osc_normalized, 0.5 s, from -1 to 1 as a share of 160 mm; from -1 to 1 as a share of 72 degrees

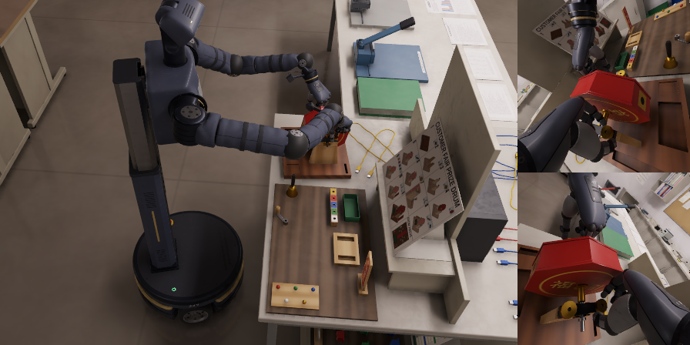R 646 -14 177, 0 -1 -100, 68 73 -1, 16, tips 15 25 124, 16 69 125, 7 44 74, -10 40 66, -21 39 60. L 610 143 175, 0 0 -100, -53 85 0, 16, tips 19 -25 125, 15 -68 126, 7 -44 64, -10 -41 58, -22 -41 53. Base. Camera 45 -1425 1535, 14 67 -73, 98 -18 2

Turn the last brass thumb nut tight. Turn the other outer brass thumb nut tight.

[-0.003, 0.002, 0.002, 0.004, -0.001, 0.351, 0.66, 0.000, 0.000, 0.000, 0.000, 0.000, 0.000, 0.000, 0.000, 0.000, 0.000, 0.000, 0.000, 0.000, 0.000, 0.000, 0.000, 0.000, 0.004, -0.002, -0.002, 0.029, 0.65, -0.016, -0.002, 0.000, 0.000, 0.000, 0.000, -0.006, 0.004, 0.046, 0.000, 0.001, 0.026, 0.000, 0.005, 0.019, 0.000, 0.000, 0.000]
